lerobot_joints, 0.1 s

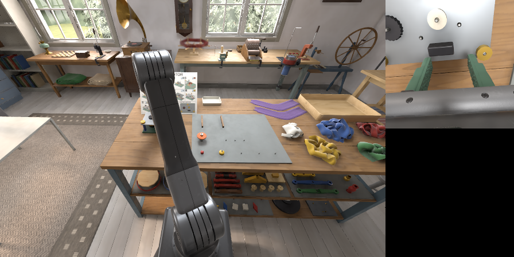R joints -26 51 59 0 70 25, 649 215 127, 0 0 -100, 2 -100 0, 54. Torso joints 430. Base. Head 3 41. Camera -84 5 679, 75 3 -66, 5 -100 0
{"j1.pos": -26.0, "j2.pos": 50.7, "j3.pos": 59.2, "j4.pos": 0.0, "j5.pos": 70.3, "j6.pos": 25.0, "grip.pos": 49, "t1.pos": 430.0, "forward.pos": 0.0, "left.pos": 0.0, "turn_left.pos": 0.0, "pan.pos": 2.6, "tilt.pos": 41.3}

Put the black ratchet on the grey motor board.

{"j1.pos": -28.7, "j2.pos": 55.6, "j3.pos": 49.6, "j4.pos": 0.1, "j5.pos": 74.8, "j6.pos": 27.6, "grip.pos": 49, "t1.pos": 430.0, "forward.pos": 0.0, "left.pos": -0.1, "turn_left.pos": 0.0, "pan.pos": 2.5, "tilt.pos": 41.3}
